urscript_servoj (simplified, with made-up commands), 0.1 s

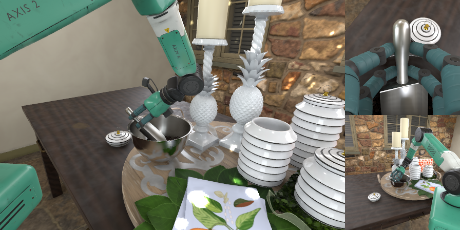R joints 43 53 92 51 67 -60, 528 -191 177, 30 69 -65, 94 -34 8, 15, tips 18 -16 146, 18 15 146, -18 12 146, -18 -13 146. Torso joints 818. Camera -94 -330 449, 93 2 -37, 4 -100 3
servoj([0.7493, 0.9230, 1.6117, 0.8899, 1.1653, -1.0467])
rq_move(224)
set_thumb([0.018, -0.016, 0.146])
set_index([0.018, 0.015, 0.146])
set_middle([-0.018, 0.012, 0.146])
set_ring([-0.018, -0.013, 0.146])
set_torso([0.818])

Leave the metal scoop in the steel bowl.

rq_move(225)
set_thumb([0.018, -0.018, 0.146])
set_index([0.018, 0.017, 0.146])
set_middle([-0.018, 0.014, 0.146])
set_ring([-0.018, -0.015, 0.146])
